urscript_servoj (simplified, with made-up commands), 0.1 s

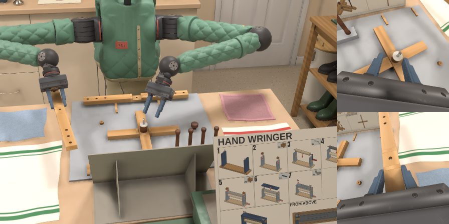R joints 104 74 -94 128 -119 58 51, 734 -338 124, 76 18 -63, 22 -98 -1, 40. L joints 105 43 -98 114 -110 51 45, 807 36 107, 57 -43 -70, -60 -80 1, 46. Torso joints 500. Base. Camera 2182 -135 1060, -81 14 -56, 15 99 3
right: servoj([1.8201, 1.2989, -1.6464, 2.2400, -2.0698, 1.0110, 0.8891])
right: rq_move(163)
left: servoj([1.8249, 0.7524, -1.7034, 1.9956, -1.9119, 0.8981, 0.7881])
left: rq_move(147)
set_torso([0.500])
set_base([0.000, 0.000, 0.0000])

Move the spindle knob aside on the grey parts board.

right: servoj([1.8191, 1.3002, -1.6464, 2.2404, -2.0734, 1.0079, 0.8905])
right: rq_move(186)
left: servoj([1.8759, 0.7545, -1.7263, 1.9550, -1.7471, 0.9993, 0.7169])
set_base([0.000, 0.000, 0.0003])
